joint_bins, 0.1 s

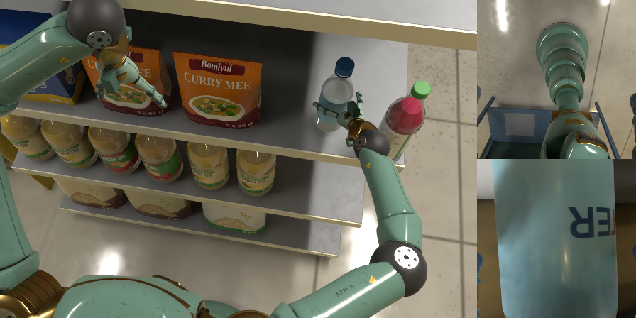R joints 75 56 -86 72 -62 14 53, 581 -271 1108, 83 38 -41, -42 91 0, 83, tips 0 -50 96, 0 49 97. L joints 127 26 -82 82 -59 115 -25, 351 70 1380, 0 0 -100, 0 -100 0, 83, tips 0 50 96, 0 -49 97. Torso joints 518. Camera 7 -177 1972, 41 10 -90, 18 -98 -3

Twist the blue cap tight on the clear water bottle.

127 124 130 123 129 130 126 255 128 128 128 128 128 128 128 128 128 128 128 128 128 255 128 128 128 128 128 128 128
